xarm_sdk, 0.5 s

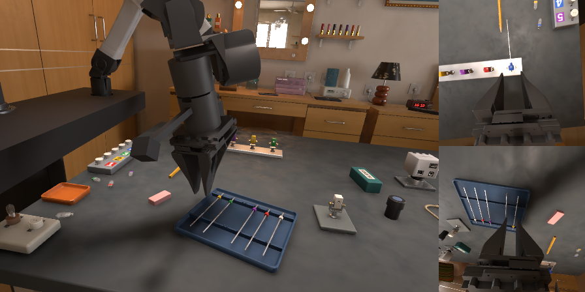R 463 -186 811, 22 18 -96, -90 41 -13, 18. L 398 221 835, -6 -41 -91, -99 17 -1, 34. Camera 501 -540 1015, -3 94 -34, 100 6 6
right.set_servo_cartesian([463.3, -186.3, 811.5, -172.2, 14.4, -112.4])
right.set_gripper_position(209)
left.set_servo_cartesian([398.2, 221.0, 835.4, -179.6, -24.3, -99.7])
left.set_gripper_position(381)

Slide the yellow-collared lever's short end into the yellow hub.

right.set_servo_cartesian([451.5, -201.5, 785.2, -178.1, 16.1, -114.7])
left.set_servo_cartesian([398.4, 221.0, 835.3, -179.6, -24.3, -99.6])
